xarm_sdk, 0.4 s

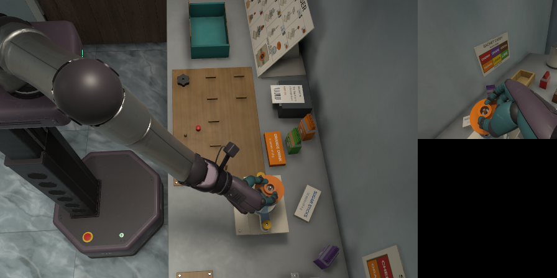R 625 -256 259, 67 37 -64, 48 -88 0, 13, tips 15 27 124, 15 66 125, 6 45 63, -10 42 56, -22 42 51. Base. Camera 437 -541 1163, 4 43 -90, 100 -6 1
arm.set_servo_cartesian([625.4, -255.9, 259.5, 179.6, -50.2, 29.1])
arm.set_gripper_position(118)
arm.move_thumb(15.3, 27.3, 124.3)
arm.move_index(15.3, 66.5, 125.4)
arm.move_middle(6.4, 44.7, 62.9)
arm.move_ring(-10.4, 41.9, 55.9)
arm.move_little(-21.9, 41.8, 51.0)
base.move(0.0, 0.0, 0.0)

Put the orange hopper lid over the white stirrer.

arm.set_servo_cartesian([625.2, -255.7, 235.5, 179.5, -50.1, 29.1])
arm.set_gripper_position(0)
arm.move_thumb(16.4, 41.8, 120.4)
arm.move_index(17.3, 51.8, 121.5)
arm.move_middle(6.4, 44.7, 62.8)
arm.move_ring(-10.6, 42.1, 55.8)
arm.move_little(-21.4, 41.8, 50.9)
base.move(-0.1, -0.1, 0.0)
